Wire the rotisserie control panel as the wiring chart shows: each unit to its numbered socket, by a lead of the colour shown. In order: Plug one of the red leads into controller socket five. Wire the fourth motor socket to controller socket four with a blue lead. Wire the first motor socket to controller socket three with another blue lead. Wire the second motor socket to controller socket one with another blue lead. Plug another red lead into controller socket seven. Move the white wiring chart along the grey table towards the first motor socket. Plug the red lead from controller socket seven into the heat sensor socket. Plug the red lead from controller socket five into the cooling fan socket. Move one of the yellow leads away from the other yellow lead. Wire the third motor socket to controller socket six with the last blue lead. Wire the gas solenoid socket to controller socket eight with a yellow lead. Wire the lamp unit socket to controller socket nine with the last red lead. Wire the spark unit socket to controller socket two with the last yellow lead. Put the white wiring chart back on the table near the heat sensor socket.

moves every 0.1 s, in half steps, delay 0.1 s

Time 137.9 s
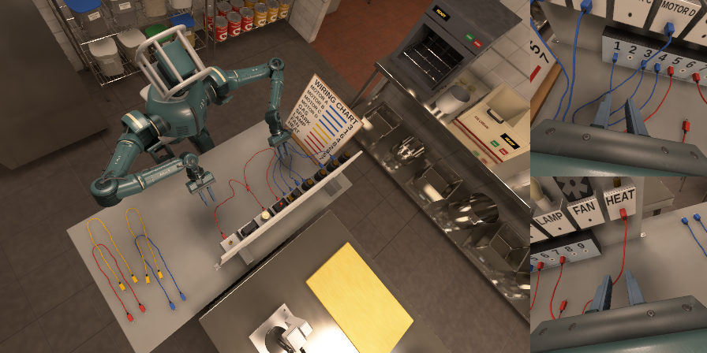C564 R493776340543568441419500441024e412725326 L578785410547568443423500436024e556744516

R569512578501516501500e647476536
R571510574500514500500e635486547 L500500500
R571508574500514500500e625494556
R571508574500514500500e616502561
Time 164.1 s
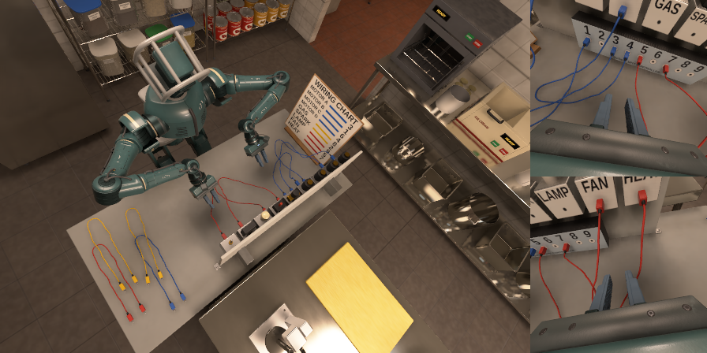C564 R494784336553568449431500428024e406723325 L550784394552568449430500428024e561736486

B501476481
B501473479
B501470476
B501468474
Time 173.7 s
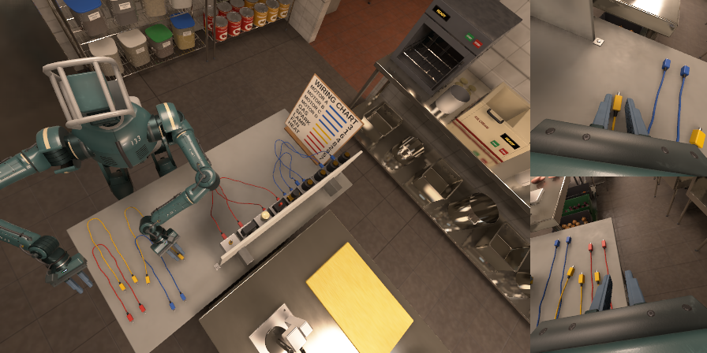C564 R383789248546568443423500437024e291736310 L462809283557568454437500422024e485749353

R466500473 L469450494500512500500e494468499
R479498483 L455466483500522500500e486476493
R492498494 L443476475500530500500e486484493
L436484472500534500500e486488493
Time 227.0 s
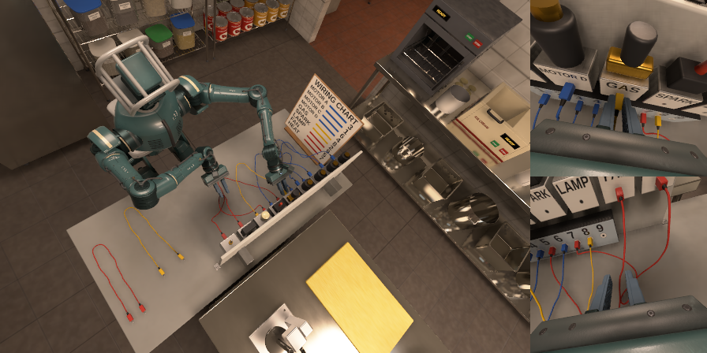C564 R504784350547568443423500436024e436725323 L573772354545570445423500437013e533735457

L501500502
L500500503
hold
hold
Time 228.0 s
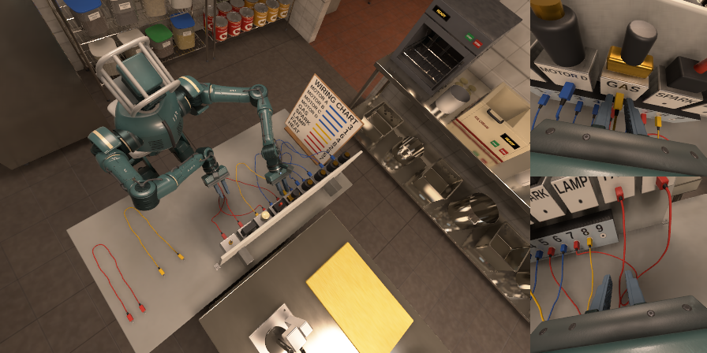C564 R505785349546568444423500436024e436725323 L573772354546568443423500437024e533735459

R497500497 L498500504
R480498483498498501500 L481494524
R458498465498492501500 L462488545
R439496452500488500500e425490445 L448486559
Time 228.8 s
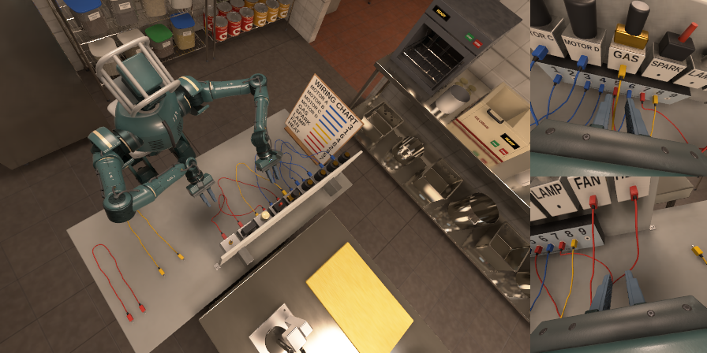C564 R489784337551568448429500429024e416723310 L559771370546568443423500437024e532734476

R436496439500488500500e378516464 L414530553501496502500e492512543
R463498440500492500500e404518476 L412538535501486502500e500506503
R489500446e443514488 L411544515500476500500e511496460
R503500466 L422542503500476500500
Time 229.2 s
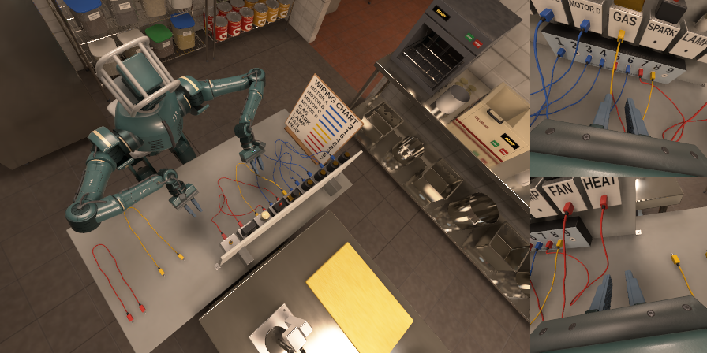C564 R477783324556568453435500424024e391726302 L541777381549568445425500433024e531736484

L441530498498480501500
R499500498 L465516498500488503500
L487506500501496502500
R500500500
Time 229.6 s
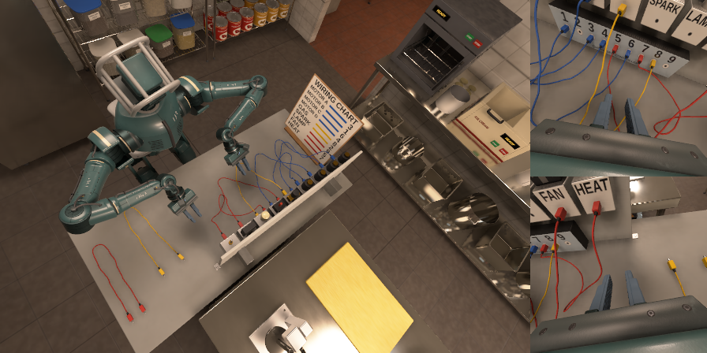C564 R477784320556568453435500424024e388727301 L528783381556568453436500423024e533735472

hold
L502500499
hold
hold
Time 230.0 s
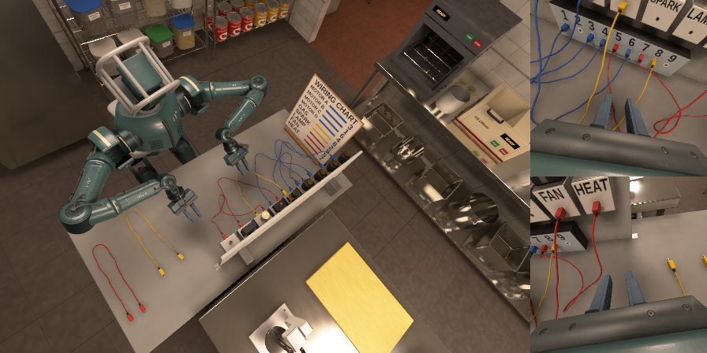C564 R477784320556568453435500424024e388727301 L528784381556568453436500423024e533735472

R501500502
hold
hold
hold
B500499498
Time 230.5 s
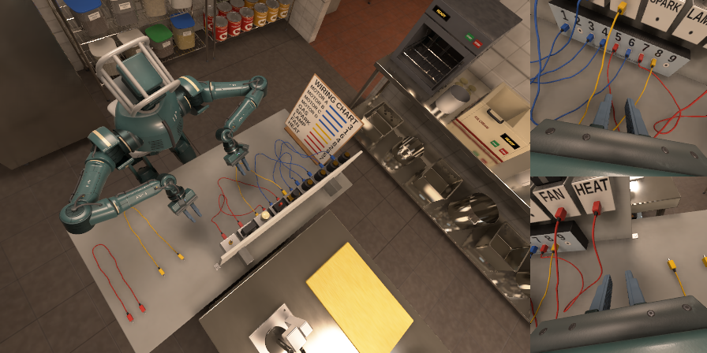C564 R477784320556568453435500424024e389727301 L528784381556568453436500423024e533735472

B500495493
B499490487
B499485480
R497500500 B499481473
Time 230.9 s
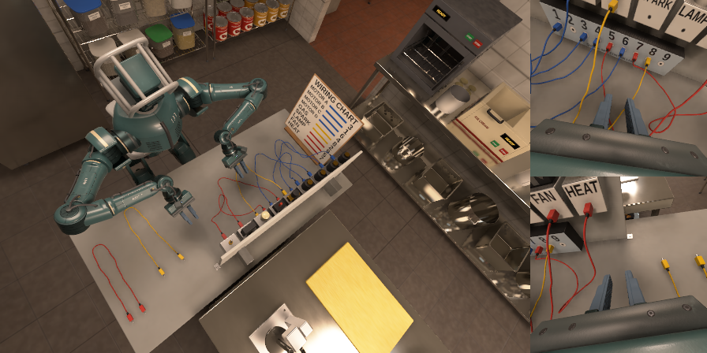C564 R472784316554568451433500425024e385727300 L525784376554569452434500425024e532735469

B498476466
B497472461
B497469457
B497467453
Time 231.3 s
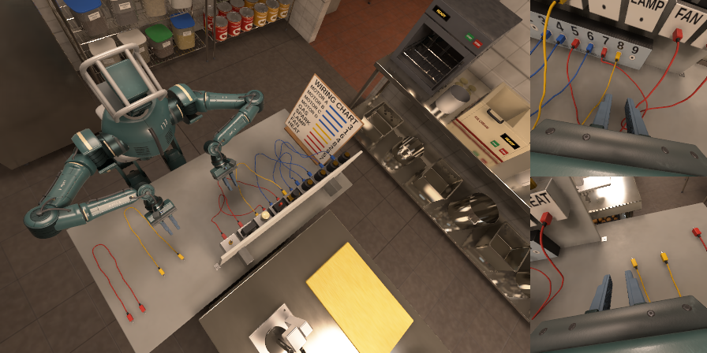C564 R453784303549568446426500433024e366727296 L512784357549568446426500432024e529735450

B497465450
B496463448
B496462447
B496462447
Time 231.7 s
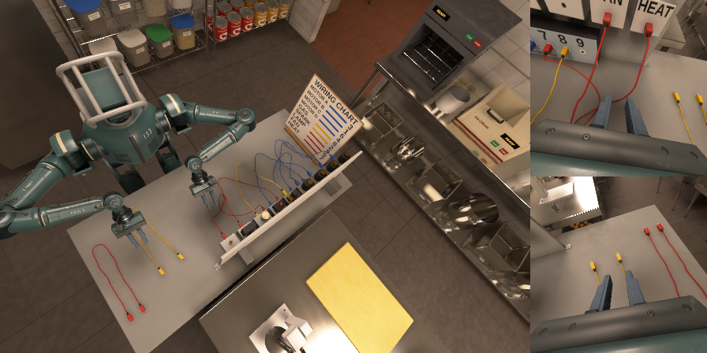C564 R422784288540568439417500445024e336727294 L489784332541569440417500444024e520735422

B497464449
B497465451
B497467454
B497470458
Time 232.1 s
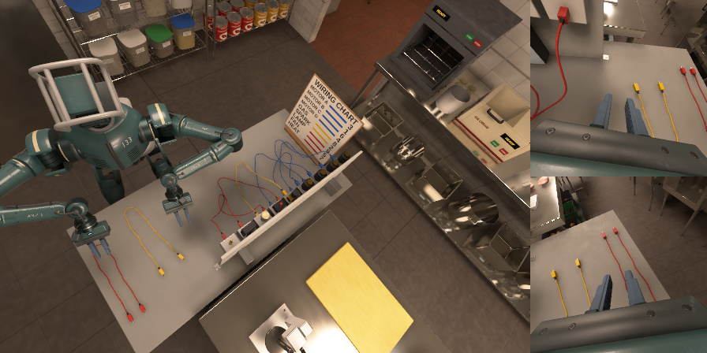C564 R390784277531568434409500458024e305727297 L462784311531569434410500457024e507735395

B497474463
B498478468
B499482474
B499486481
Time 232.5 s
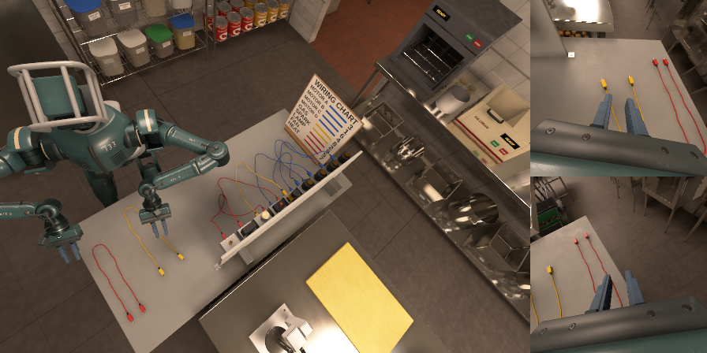C564 R366784273524568431405500467024e283727301 L442783299524568431406500467024e494735376

B499491488
hold
hold
hold
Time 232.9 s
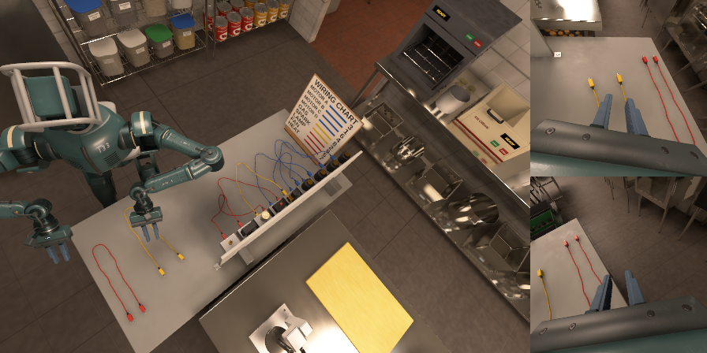C564 R360784272522568430404500470024e275727304 L436783296522568431405500470024e489735370

R510502468500496500500 L496506472500494500500
R521504433500490500500 L491512443500488500500
R531508409500486500500e509508490 L488520419500484500500
R534506400500484500500e519508487 L489522410500482500500
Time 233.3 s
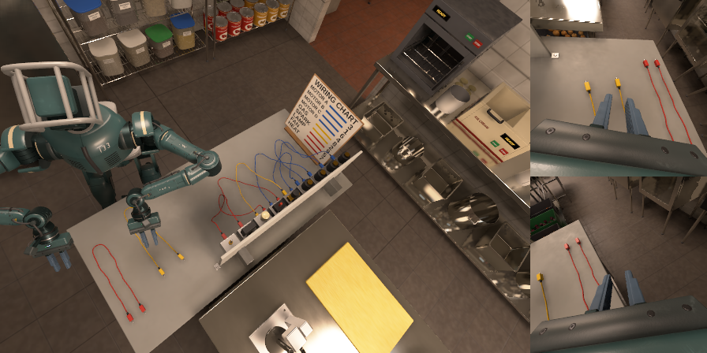C564 R363784263525569431406500466024e276729303 L435785288526569432407500464024e486736365

R535506396500482500500e528510484 L489522408500482500500
R536506394498482499500e533512481 L487522408500482500500
R538506394498482499500e540512479 L488522406498482499500
R537506396498484499500e549512478 L488520406498480499500
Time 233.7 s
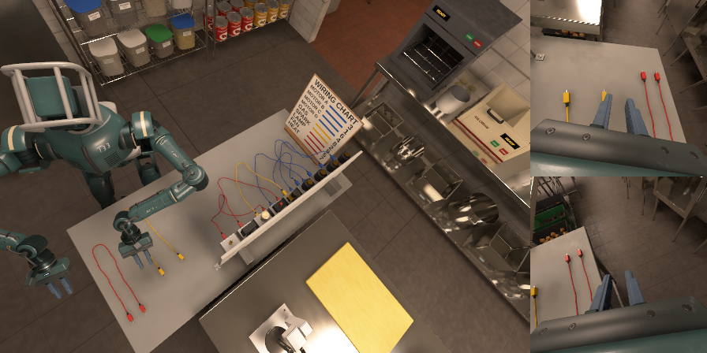C564 R370786241533569435411500455024e282730300 L433790268535569437412500452024e475738349

R535506396498484499500e555514478 L488522406500480500500
R536506394498484499500 L485522407500482500500
R536506394498482499500 L482528410498486499500
R535506396500484500500 L480534416498488499500
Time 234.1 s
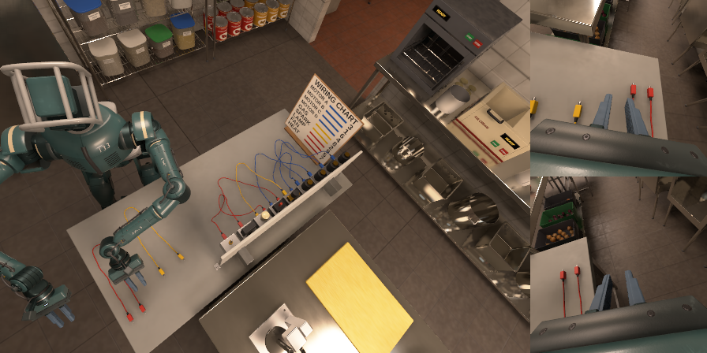C564 R379788216541569440418500443024e297736293 L429796246545569443421500439024e454745333

R529504409500486500500 L480536431
R524504430498488499500 L482532452
R512502462 L489518475
hold
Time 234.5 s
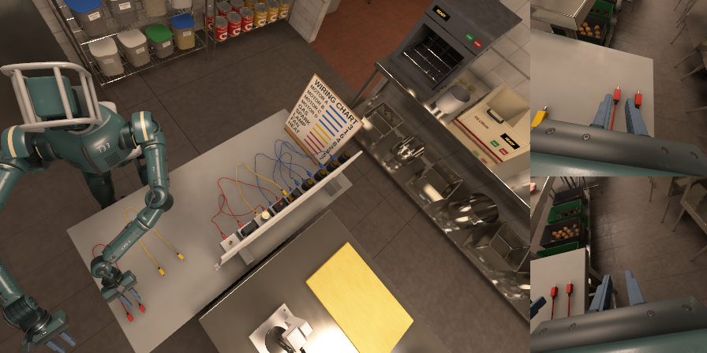C564 R384789202546569444423500437024e310744291 L426802236546569444423500436024e442751328

hold
R500500500
hold
L501500498
hold
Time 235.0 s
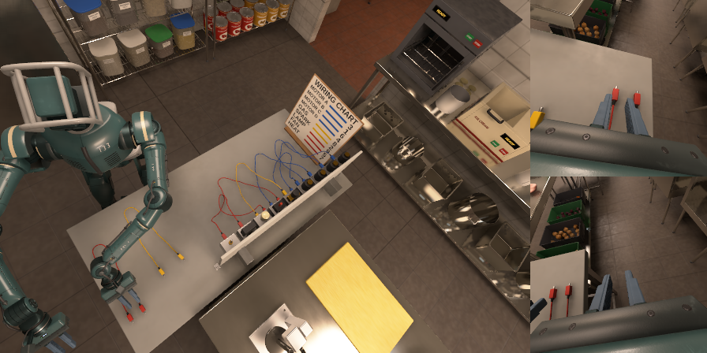C564 R384789201546568443423500437024e312746291 L425802235546568443423500437024e441751328

hold
R498500499
hold
hold
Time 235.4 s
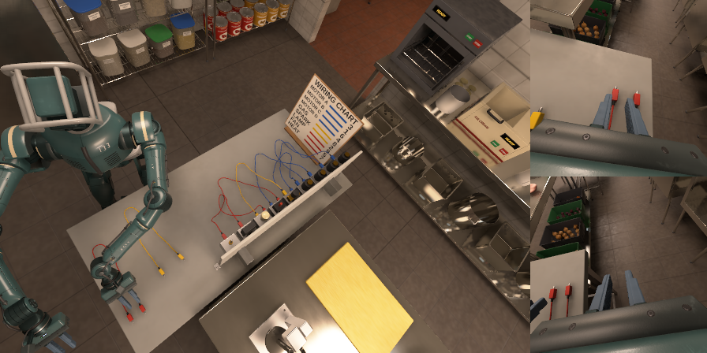C564 R384789201546568443423499437024e312746291 L425802235546568443423500437024e441751328

hold
L516518488500496500500e489504496
L530534478500494500500
L528538479
L515534486500498500500
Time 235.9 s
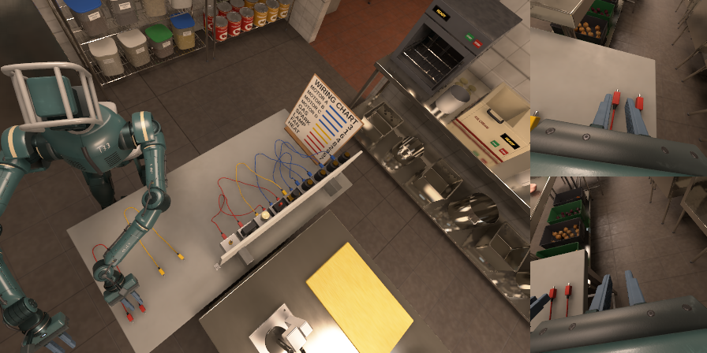C564 R384789201546568443423500437024e311746291 L429805233548568444424500435024e439753327

L509530492
L503530497
L501518498
hold
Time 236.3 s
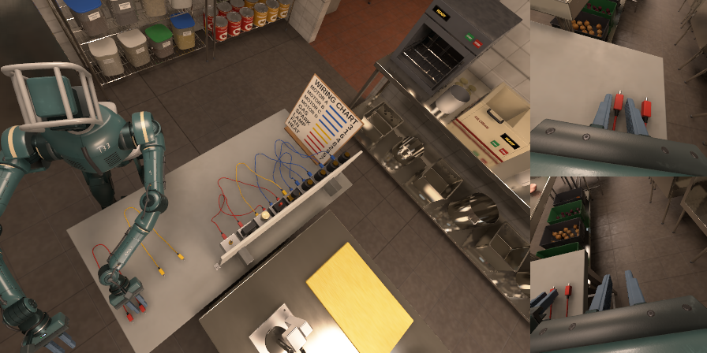C564 R384789201546568443423500437024e311746291 L431813231548568445425500434024e436758327

hold
L502500501500500500476
hold
hold
